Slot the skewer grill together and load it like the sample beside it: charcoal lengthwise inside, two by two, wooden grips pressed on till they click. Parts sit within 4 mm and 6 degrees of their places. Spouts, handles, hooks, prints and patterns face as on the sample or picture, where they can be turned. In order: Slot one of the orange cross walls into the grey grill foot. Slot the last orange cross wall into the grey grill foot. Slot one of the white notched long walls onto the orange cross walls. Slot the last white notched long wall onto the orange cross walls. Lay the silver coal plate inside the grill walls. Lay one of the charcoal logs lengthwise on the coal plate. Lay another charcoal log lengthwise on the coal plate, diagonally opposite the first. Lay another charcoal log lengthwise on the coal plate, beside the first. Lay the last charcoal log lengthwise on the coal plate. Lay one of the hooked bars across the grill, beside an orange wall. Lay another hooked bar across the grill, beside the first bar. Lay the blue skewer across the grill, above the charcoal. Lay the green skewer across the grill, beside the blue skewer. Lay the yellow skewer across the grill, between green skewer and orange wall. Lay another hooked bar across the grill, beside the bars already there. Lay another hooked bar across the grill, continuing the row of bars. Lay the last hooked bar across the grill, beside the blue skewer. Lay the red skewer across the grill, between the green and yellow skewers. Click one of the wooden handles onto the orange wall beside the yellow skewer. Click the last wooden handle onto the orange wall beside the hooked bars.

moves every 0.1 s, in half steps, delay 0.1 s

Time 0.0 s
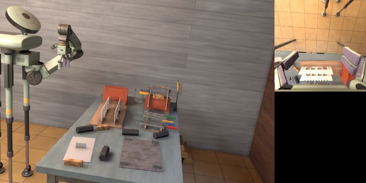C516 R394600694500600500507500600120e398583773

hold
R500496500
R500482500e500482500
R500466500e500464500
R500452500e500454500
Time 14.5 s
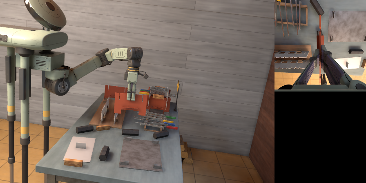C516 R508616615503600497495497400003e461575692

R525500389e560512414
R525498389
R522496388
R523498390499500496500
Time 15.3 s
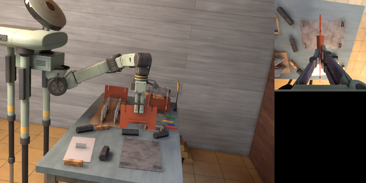C516 R518617567504600496495496400003e480576651

R526510391
R525520393
R522540403499500496500
R518556422
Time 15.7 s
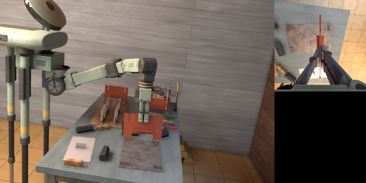C516 R523620544504600495495495400003e481580626

R515564451
R510562477497500499500
R504548494
R503528501
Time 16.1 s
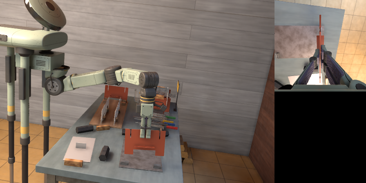C516 R525633531506600495495495400003e482587614

R501512504
hold
hold
hold
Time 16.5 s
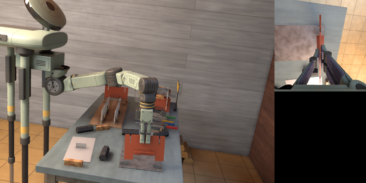C516 R525638531506600494495494400003e483589616

hold
hold
R500494500
hold
R498494501
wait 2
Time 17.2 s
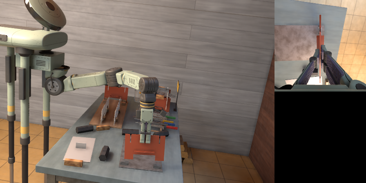C516 R525637531506600494495494400003e482589616

R496506501
R490516502502500499500
R487522501
R487520501
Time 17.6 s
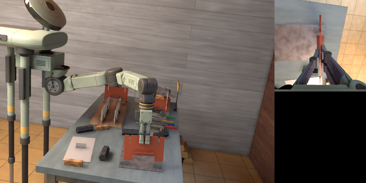C516 R525639532506600494495495400003e483589616

R490518502
R494516500499500503500
R504512499501500508500
R511510500501500513500
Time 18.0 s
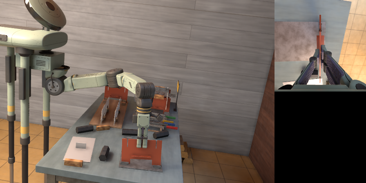C516 R523644532506600495495495400003e484591618

R508504499
R503498501499500503500
hold
R500496500
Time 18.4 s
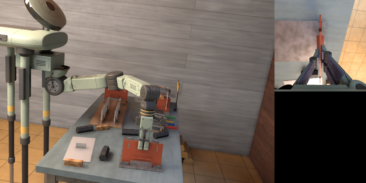C516 R524646532499600495496495400003e484594615

R500500500502500499510
R500500500502500499509
R500498500500500500500
hold
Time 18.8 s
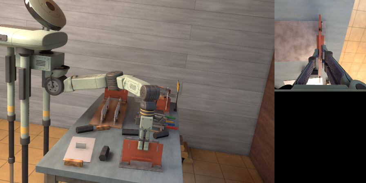C516 R524646532500600495496495400010e483594614

R500498500
R500486500
R500470500
R500450500
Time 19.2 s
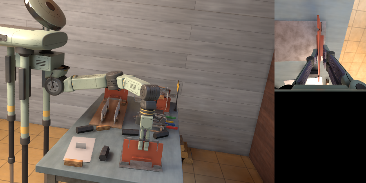C516 R524644532500600495496495400015e483593614

R498438505
R492436535
R487442570500500500516
R485462598500500500500
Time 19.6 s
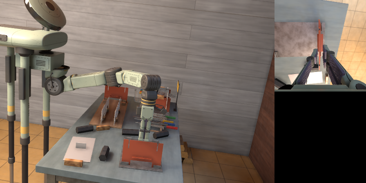C516 R524633534500600495496495400015e482587616

R481482609
R478494614
R478496614503500501500
R477498617e488498612
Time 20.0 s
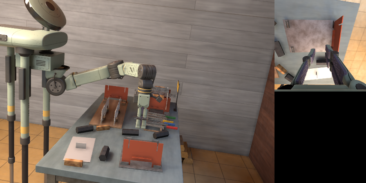C516 R520627555500600495495495400031e484582640

R477498617
R477498617
R478496614
R478498614503502503500
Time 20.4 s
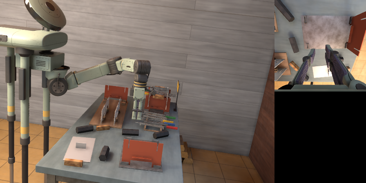C516 R515626580501600495496495400031e479581664

R478500614
R479498616
R479496616
R477496617
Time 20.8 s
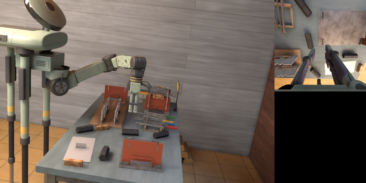C516 R511626604500600496495496400031e470581685

R477498617
R478498614e438524576
R479498616
R480498611503500501500
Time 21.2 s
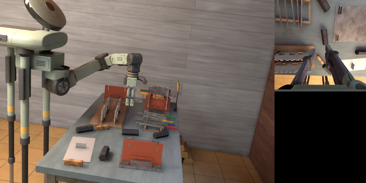C516 R506625628500600497495497400031e457585703

R478496614
R478496614e414490549
R479496616e410488544
R478496614e418498537
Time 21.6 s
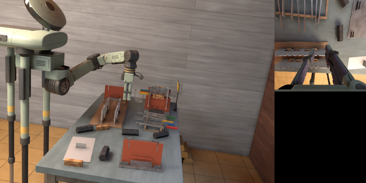C516 R502624652500600497495497400031e440587715

R480498611e419498530
R480496613503502501500e419490523
R479496616e426498521
R480496611e438508518
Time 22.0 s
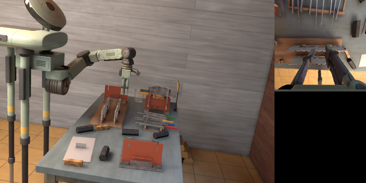C516 R497623676500600497494497400031e422586722

R480498611e437496510
R478496614e437484503
R479496616e448492504
R481496611502500499500
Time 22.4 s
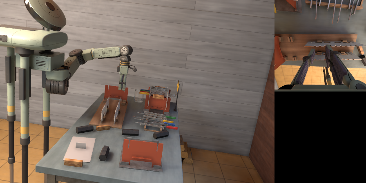C516 R493623700500600498494498400031e409585725

R481498611
R478496614
R478496612e474482495
R480496611504500499500e482476492
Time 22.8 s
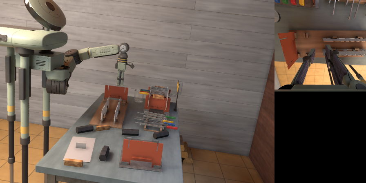C516 R488622724500600498494498400031e402587726

R480496611
R481502609
R483510604503500501500
R487524581
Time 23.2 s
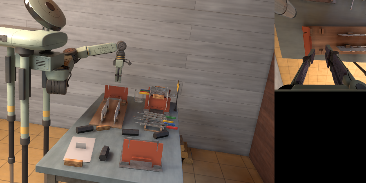C516 R484621748500600499494499400031e400585725

R492538555
R498538527
R501530508
R502516499
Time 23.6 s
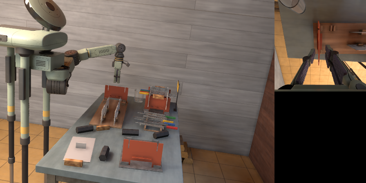C516 R481628761500600499494499400031e401589726

hold
R500500500
hold
R500502500500500500494
R503516501
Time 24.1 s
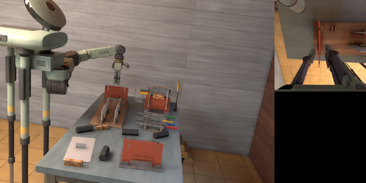C516 R482630760500600500494500400031e401590727

R504532500
R504548500
R502558499
R500550500
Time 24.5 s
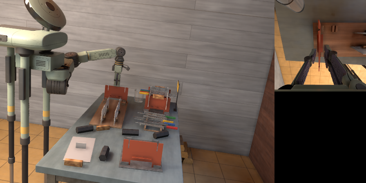C516 R482636761500600500494500400025e400593727

R500534500500500500475
R500516500
R500508500
hold
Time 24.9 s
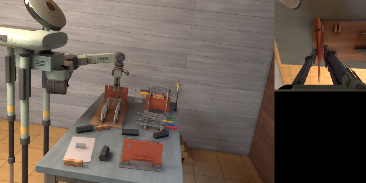C516 R482644761500600500494500400019e399597728

hold
hold
hold
hold
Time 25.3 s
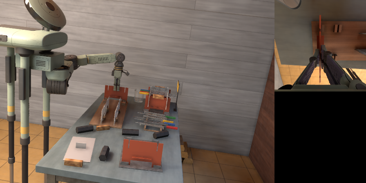C516 R482644761500600500494500400003e399597728

R500490500
R500478500
R500462500
R501448497
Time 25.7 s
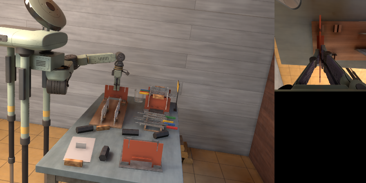C516 R482643761500600500494500400003e399596728

R504424488
R508408476
R512406450499498498500
R520422425
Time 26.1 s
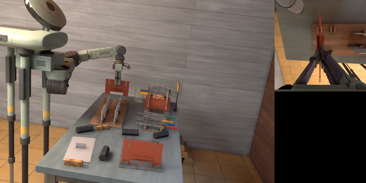C516 R483628758500600500494500400003e402589726

R525442406499500498500
R530462396
R529478389
R530488387497500499500
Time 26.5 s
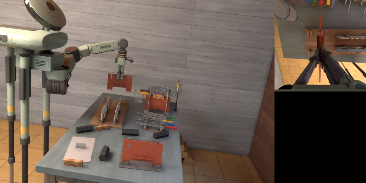C516 R488616740501600500494500400003e403582724

R532494386
R531498389497500499500
R532500384497500499500
R530498387e543502496
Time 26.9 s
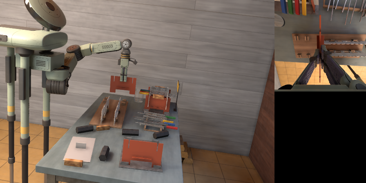C516 R495615716502600499494499400003e407579722

R529498389497500499500e553514498
R531500389e555508493
R531500389497500499500
R531498389
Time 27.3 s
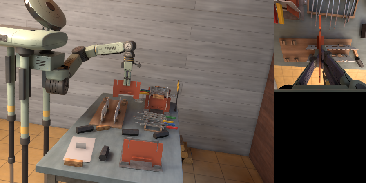C516 R501615692502600498495498400003e418580721

R529498389
R531498389499500498500
R530498387497500497500
R530498387e579510466
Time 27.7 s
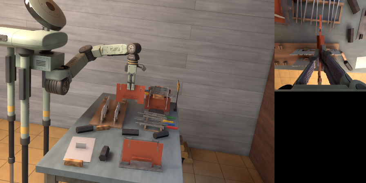C516 R508616669503600497495497400003e431576715

R531498389e583514461
R532498386499500498500e579502449
R531498389499498498500e570492444
R531498389499500496500e578512441
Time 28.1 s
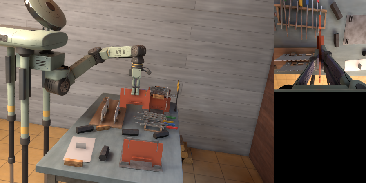C516 R515616645503600496495496400003e447576706

R532498391497500497500e576516438
R529502389
R529510389
R529522394
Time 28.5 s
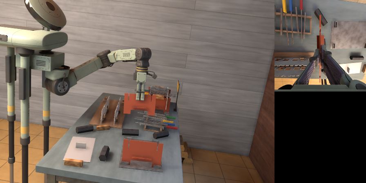C516 R521617621504600495495495400003e463578692

R527540401499500496500
R522556420
R515566447
R509564475497500499500
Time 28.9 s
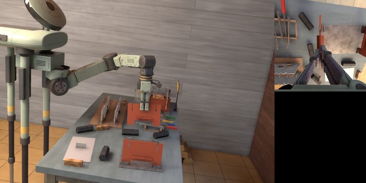C516 R527625600505600495495495400003e474580677

R502550493
R498530501
R498512501
hold
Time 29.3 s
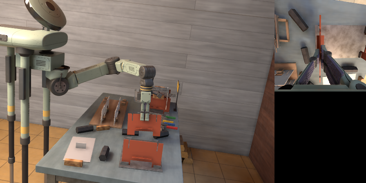C516 R528636596506600494495494400003e476585676

hold
R496504501
R492514501502500499500
R490520502
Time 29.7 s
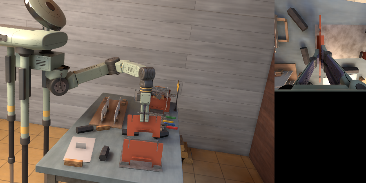C516 R527638596506600494495495400003e476585676

R489520500
R492518501501500502500
R494516500
R502514499501500508500
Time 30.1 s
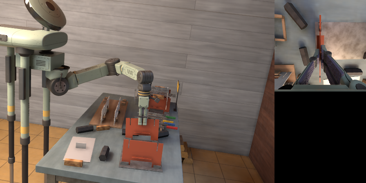C516 R526643596506600495495496400003e477586677

R509510501501500514500
R508506499
R502500499
hold
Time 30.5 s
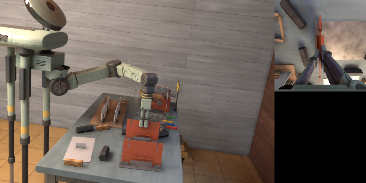C516 R527645596499600496496496400003e479589675

hold
R498500501500500500510
R498500501500500500509
hold
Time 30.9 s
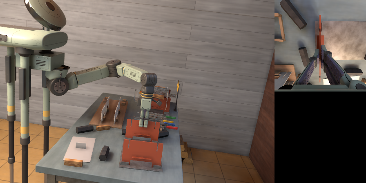C516 R527645596500600496496496400005e478589675

hold
R502500499
R500488500
R500472500
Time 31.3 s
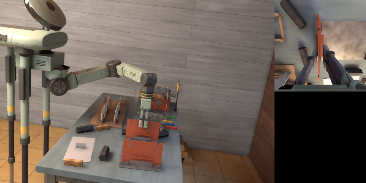C516 R527645596500600496496496400015e478589675

R500452500
R498440505500502500500
R488438529500514500500
R473446558500530500516
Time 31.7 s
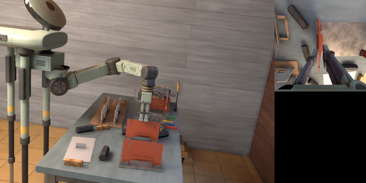C516 R527634597500600496494496400015e477585674

R463468579501544502500
R457484592503552501500
R454496596503554501500
R453500598503556501500e450528580
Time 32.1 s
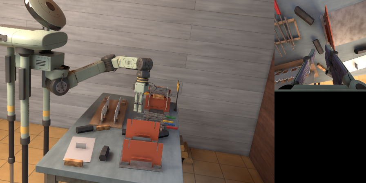C516 R519628614499600497463497407031e470583687

R453502598501558502500
R454502596500556500500
R455500598502556499500e425498566
R455500598503556501500e418490560
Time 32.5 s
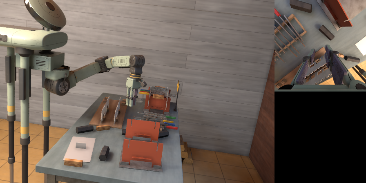C516 R509628635499600498429498430031e458589704

R454500596503556501500e413488556
R455502598502558499500e414506554
R455502598502556499500e410504549
R454504596500556500500e406498539
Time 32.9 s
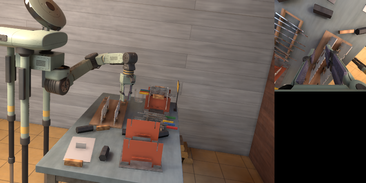C516 R499628655500600499406500465031e439588716

R456508590500554500500e403490532
R460514585500548500500e416508527
R470528561503534501500
R481540540503520501500
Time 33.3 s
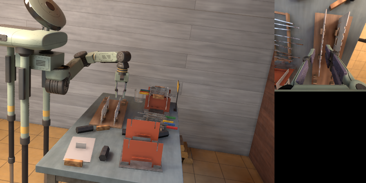C516 R490630674500600499400500500031e420588724

R492536518500508500500
R498526507500502500500
R500514500
hold
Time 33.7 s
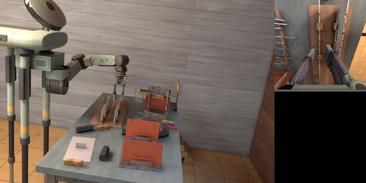C516 R489637677500600500400500506031e415594726

hold
hold
R502514499500500500489
R504532500
R504550499
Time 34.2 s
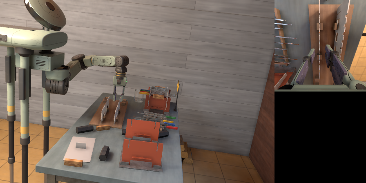C516 R489638677500600500400500506031e415594726

R502556499
R500548500
R498530501
R500516500500500500471
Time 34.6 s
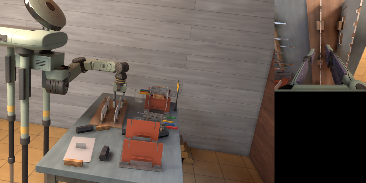C516 R489649677500600500400500506029e415600727

R500508500
R500504500
hold
hold
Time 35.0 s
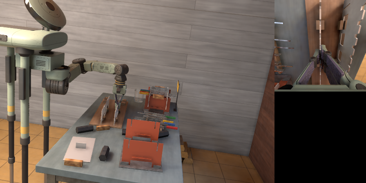C516 R489651677500600500400500506003e415601728

hold
R500492500
R500480500
R500464500
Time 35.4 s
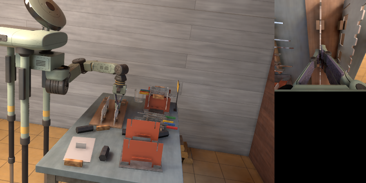C516 R489651677499600500400500506003e415601728

R502448499
R505424491
R511406478
R519406456
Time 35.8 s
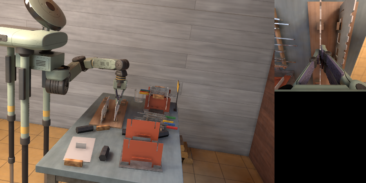C516 R490641677500600500400500506003e416596727

R531416436
R539434418
R544448405
R546462398499498498500
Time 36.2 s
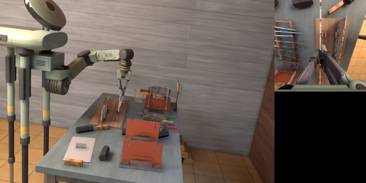C516 R495624664499600500400499506003e428584720

R548474399
R548482399
R548486397
R549488395
